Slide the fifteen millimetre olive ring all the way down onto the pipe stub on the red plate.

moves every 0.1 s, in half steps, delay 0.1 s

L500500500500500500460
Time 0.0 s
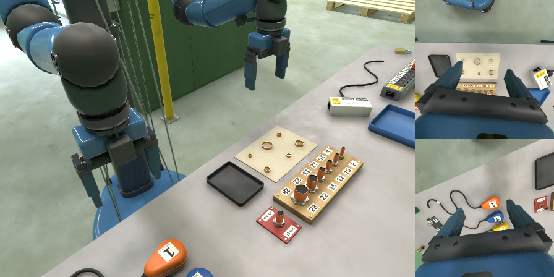C539 R467594334500600500582500557094e417546395 L538594424500600500582500557094e488561481

R500492500499500498500 L499494493496498498460
R500482500496500498500 L499486480492498493460
R500466500492500493500 L498476463489496493460
R502448499490500490500 L498464443489494493460
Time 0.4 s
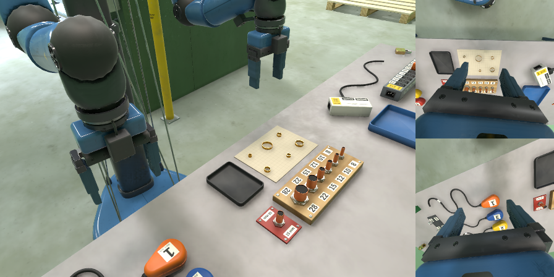C539 R467591334501600498582500557094e417546396 L538592421503600496581500558064e488561481

R502432496486500488500 L498456430491494495471
R503424495484500487500 L497454426492492496500
R503420495484500487500 L498452424492492496500
R503416495483500488500 L498452424492494496500
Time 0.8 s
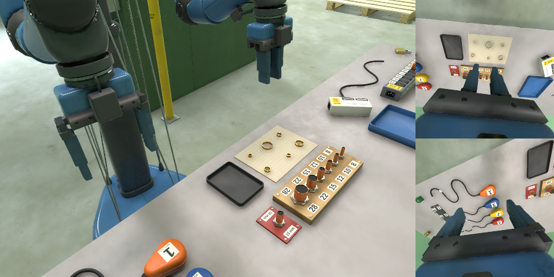C539 R468576333511598487582498557094e415549398 L538583406507599490578501563028e491558472

R505422496483500488500 L498454427492494496500
R503430497486500488500 L498454430492492496500
R502446499490500490500 L499462442492494496500
R500462497492500493500 L499472460493496495500
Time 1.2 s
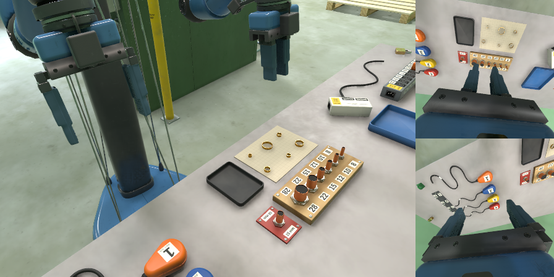C539 R469559332520595475582498557094e415549398 L538573389511598485575502567028e495552461

R502478499495500497500 L500484477
R500492500499500498500 L499494493497498500500
L500500500
hold
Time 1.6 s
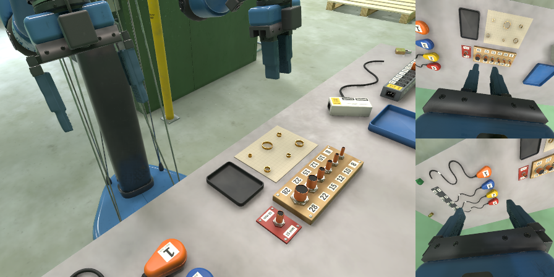C539 R469556332522594473582497557094e415548398 L538570385513598482573503568028e495550457

hold
R500502500 L500502500
R500510500e500510500 L500510500e500510500
R500520500e500522500 L500520500e500522500
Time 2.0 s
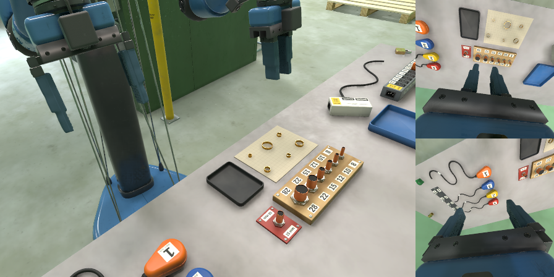C539 R469556332522594473582497557094e415548398 L538571385513598482573503568028e495550457

R500530500e502532499 L500530500e500532500
R500538500e500538500 L500538500e500538500
R500546500e498544504 L500546500e498542501
R500550500e497544505 L500550500e498544504
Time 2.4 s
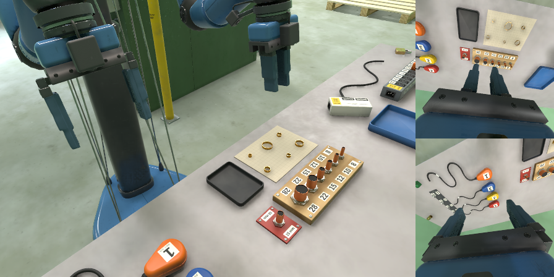C539 R469564332522594473582497557094e415555398 L538578385513598482573503568028e495557457

R500544500e498542504 L498546501e498542501
R498540501e500540500 L498540501e500540500
R498538501e500540500 L498538501e500540500
R500536500e500540500 L500536500e500540500
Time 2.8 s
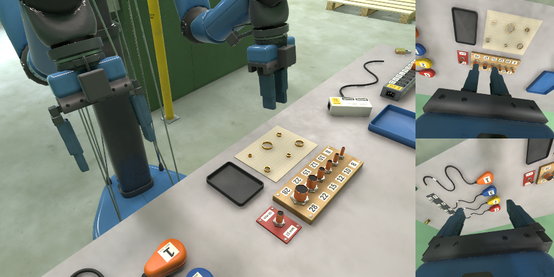C539 R469574332522594473582497557094e415564398 L538589385513598482573503568028e495566458

R500538500e500540500 L500538500e500540500
R501538502e500540500 L500538500e500540500
R500540500e500540500 L498540501e500540500
R500538500e500540500 L500538500e500540500
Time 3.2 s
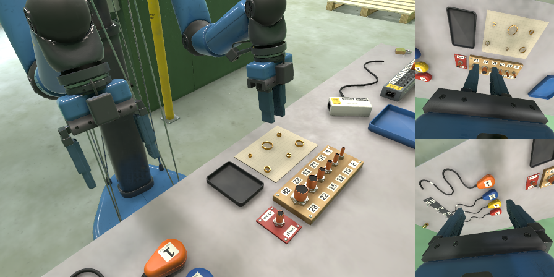C539 R469583332522594473582497557094e415573398 L538597385513598482573503568028e495575458

R498538501e500540500 L501538502e500540500
R500540500e500540500 L501540502e500540500
R500538500e500540500 L498538501e500540500
R500536500e500540500 L498538501e500540500
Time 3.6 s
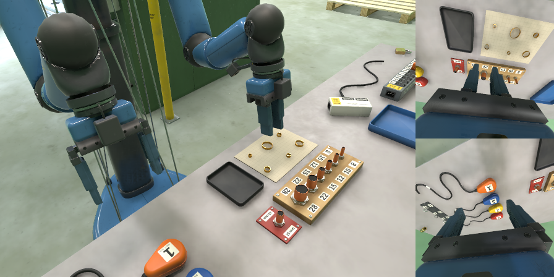C539 R469592332522594473582497557094e415582398 L538606385513598482573503568028e495584458

R500538500e500540500 L500540500e500540500
R500540500e500540500 L500538500e502540499
R498540501e500542500 L500538500e500540500
R498540501e500542500 L500540500e500540500
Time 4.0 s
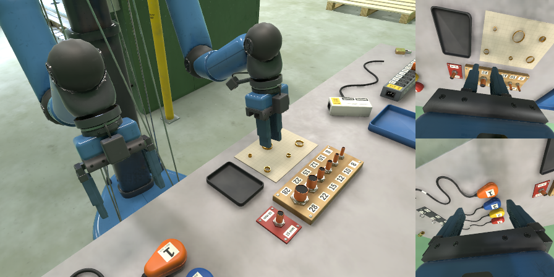C539 R469601332522594473582497557094e415591398 L538615385513598482573503568028e495593458

R500540500e500540500 L500540500e500540500
R500536500e502538499 L500536500e502538499
R500526500e505536496 L500528500e502538496
R500516500e505526496 L498516501e502526496
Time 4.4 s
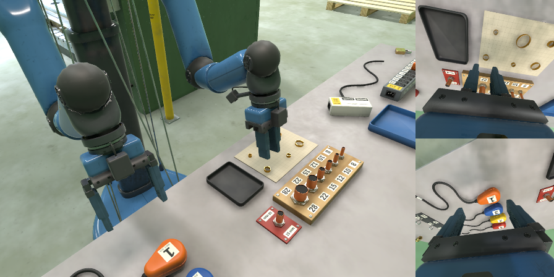C539 R469609332522594473582497557094e415600398 L538624385513598482573503568028e495602458

L500506500
R500502503
hold
hold
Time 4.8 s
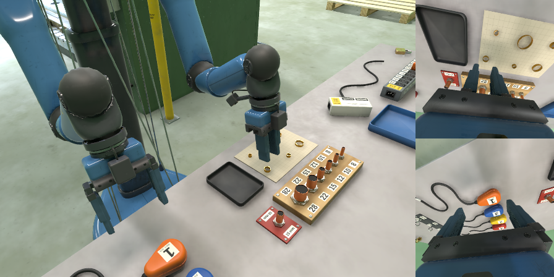C539 R469610332522594473582497557094e415603398 L538625385513598482573503568028e495605457

hold
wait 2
L498500501
hold
hold
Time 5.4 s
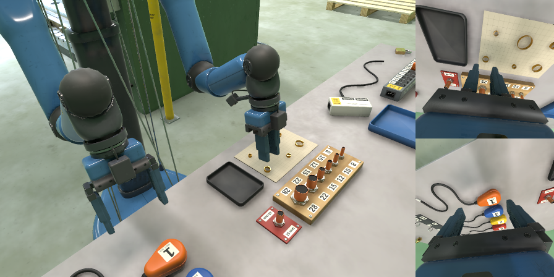C539 R469611332522594473582497557094e415603398 L538625385513598482573503568028e495605457

L500500500
L500502500
L498516501505500503500
L498530501509500505500
L498538501512500506500
